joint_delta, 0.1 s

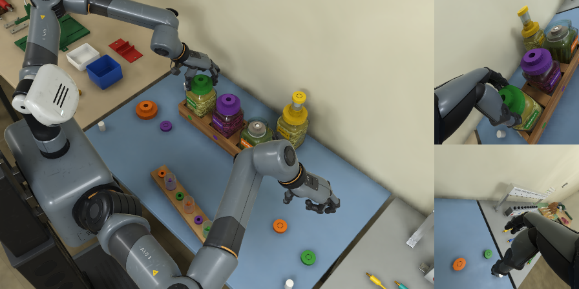R joints 131 113 -121 128 72 -85 81, 499 -421 251, -1 0 -100, 71 -70 -1, 85, tips 17 -4 124, 28 97 125, 6 98 124, -13 40 66. L joints 116 79 -111 108 -88 44 -141, 562 140 165, 1 0 -100, -96 26 -1, 69, tips 21 -3 124, 27 -88 126, 6 -89 124, -14 -43 57. Torso joints 549. Base. Camera -1 -706 1207, 35 47 -81, 81 -58 1

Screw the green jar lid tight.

Rt500500500i500499500m500500500r500500499 L500500500498502501498486t499497500i500501500m500501500r500500500 B500500500
